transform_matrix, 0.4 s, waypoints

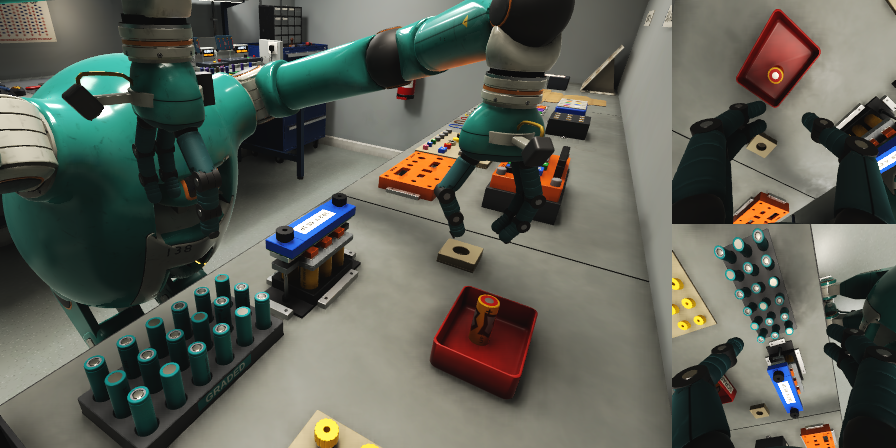R 343 -172 191, 0 1 -100, -97 26 0, 92, tips 0 -55 146, 12 54 146, -12 54 146. L 618 40 157, 1 0 -100, -83 -55 -1, 39, tips 0 29 145, 12 -28 147, -12 -27 146. Base. Camera 680 -427 383, -44 76 -47, 86 52 4
right matrix: -0.258 -0.966 0.000 0.343 -0.966 0.258 0.009 -0.172 -0.009 0.002 -1.000 0.191; gripper: 0.092; thumb: 0.000 -0.055 0.146; index: 0.012 0.054 0.146; middle: -0.012 0.054 0.146
left matrix: 0.555 -0.832 0.011 0.618 -0.832 -0.555 -0.003 0.040 0.009 -0.007 -1.000 0.157; gripper: 0.039; thumb: 0.000 0.029 0.145; index: 0.012 -0.028 0.147; middle: -0.012 -0.027 0.146
base: 0.000 0.000 0.000

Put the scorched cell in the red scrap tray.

right matrix: -0.258 -0.966 0.000 0.342 -0.966 0.258 0.009 -0.172 -0.008 0.002 -1.000 0.191; thumb: 0.000 -0.055 0.145
left matrix: 0.555 -0.832 0.006 0.547 -0.832 -0.555 -0.004 0.085 0.006 -0.003 -1.000 0.186; gripper: 0.040; index: 0.012 -0.027 0.147
